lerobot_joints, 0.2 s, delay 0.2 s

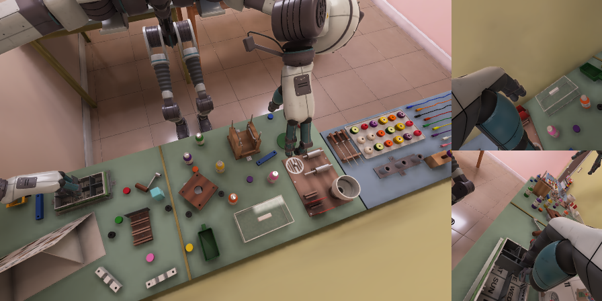R joints 111 77 -82 93 127 -73 -84, 648 -453 74, 3 7 -100, -1 100 7, 0, tips 22 49 153, 30 66 155, 6 68 154. L joints 110 55 -51 118 63 -97 52, 724 238 300, 0 0 -100, -100 0 0, 119, tips 22 14 152, 30 -130 154, 6 -130 154. Torso joints 292. Base. Camera 957 14 767, -41 12 -91, 27 96 0
{"right_j1.pos": 110.7, "right_j2.pos": 77.4, "right_j3.pos": -82.2, "right_j4.pos": 93.5, "right_j5.pos": 127.2, "right_j6.pos": -73.5, "right_j7.pos": -83.9, "right_grip.pos": 0, "right_thumb_x.pos": 22.1, "right_thumb_y.pos": 49.2, "right_thumb_z.pos": 153.2, "right_index_x.pos": 30.1, "right_index_y.pos": 65.9, "right_index_z.pos": 155.3, "right_middle_x.pos": 5.5, "right_middle_y.pos": 67.6, "right_middle_z.pos": 154.2, "left_j1.pos": 110.4, "left_j2.pos": 54.6, "left_j3.pos": -50.7, "left_j4.pos": 118.1, "left_j5.pos": 62.7, "left_j6.pos": -96.9, "left_j7.pos": 51.8, "left_grip.pos": 100, "left_thumb_x.pos": 21.6, "left_thumb_y.pos": 13.6, "left_thumb_z.pos": 151.9, "left_index_x.pos": 29.9, "left_index_y.pos": -129.6, "left_index_z.pos": 153.6, "left_middle_x.pos": 5.8, "left_middle_y.pos": -130.1, "left_middle_z.pos": 154.5, "t1.pos": 292.1, "forward.pos": 0.0, "left.pos": 0.0, "turn_left.pos": 0.0}

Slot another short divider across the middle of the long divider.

{"right_j1.pos": 109.5, "right_j2.pos": 78.0, "right_j3.pos": -81.8, "right_j4.pos": 93.2, "right_j5.pos": 129.2, "right_j6.pos": -71.8, "right_j7.pos": -86.9, "right_grip.pos": 0, "right_thumb_x.pos": 25.8, "right_thumb_y.pos": 64.6, "right_thumb_z.pos": 148.0, "right_index_x.pos": 29.4, "right_index_y.pos": 53.3, "right_index_z.pos": 150.1, "right_middle_x.pos": 6.0, "right_middle_y.pos": 61.6, "right_middle_z.pos": 151.4, "left_j1.pos": 110.4, "left_j2.pos": 54.6, "left_j3.pos": -50.7, "left_j4.pos": 118.1, "left_j5.pos": 62.7, "left_j6.pos": -96.9, "left_j7.pos": 51.7, "left_grip.pos": 100, "left_thumb_x.pos": 21.6, "left_thumb_y.pos": 13.6, "left_thumb_z.pos": 151.9, "left_index_x.pos": 29.9, "left_index_y.pos": -129.6, "left_index_z.pos": 153.6, "left_middle_x.pos": 5.8, "left_middle_y.pos": -130.1, "left_middle_z.pos": 154.5, "t1.pos": 292.1, "forward.pos": -0.1, "left.pos": 0.0, "turn_left.pos": 0.0}
